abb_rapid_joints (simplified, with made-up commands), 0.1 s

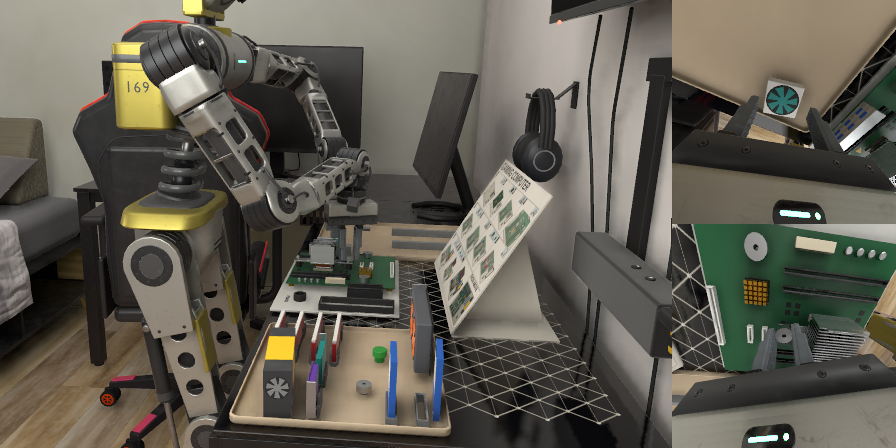R joints 29 -5 -60 84 23 -103 135, 336 73 816, 0 0 -100, -95 -32 0, 21. L joints 79 69 -126 122 -123 55 -101, 280 291 814, 0 -1 -100, 24 -97 1, 67. Torso joints 478. Base. Camera 392 -1267 1228, -6 97 -25, 100 7 2
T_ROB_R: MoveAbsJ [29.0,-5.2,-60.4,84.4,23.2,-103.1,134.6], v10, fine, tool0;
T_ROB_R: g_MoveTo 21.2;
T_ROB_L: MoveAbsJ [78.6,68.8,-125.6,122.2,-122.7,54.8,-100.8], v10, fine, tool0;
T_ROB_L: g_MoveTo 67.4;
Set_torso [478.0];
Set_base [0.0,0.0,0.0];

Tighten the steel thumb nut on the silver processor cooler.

T_ROB_R: MoveAbsJ [27.2,-6.3,-58.0,84.8,20.5,-104.2,145.5], v100, fine, tool0;
T_ROB_R: g_MoveTo 31.2;
T_ROB_L: MoveAbsJ [78.8,68.9,-125.6,122.4,-122.6,55.0,-100.8], v10, fine, tool0;
Set_torso [476.8];
Set_base [0.1,-0.1,0.0];
